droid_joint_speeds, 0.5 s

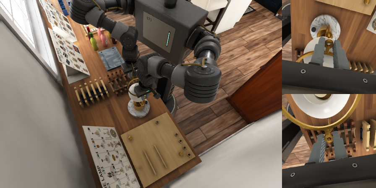R joints 113 -3 -103 124 -65 12 146, 347 -2 319, -1 0 -100, 94 -34 -1, 17. L joints 115 22 -112 130 -66 10 85, 406 157 320, 0 0 -100, 94 -34 0, 17. Torso joints 867. Base. Camera 720 412 1079, -36 -33 -87, -68 74 0

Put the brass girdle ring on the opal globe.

[-0.02, -0.01, -0.06, -0.01, 0.04, -0.04, -0.01, 1.00, -0.05, -0.01, -0.02, -0.01, 0.00, -0.05, 0.00, 1.00, 0.000, 0.000, 0.000, 0.000]
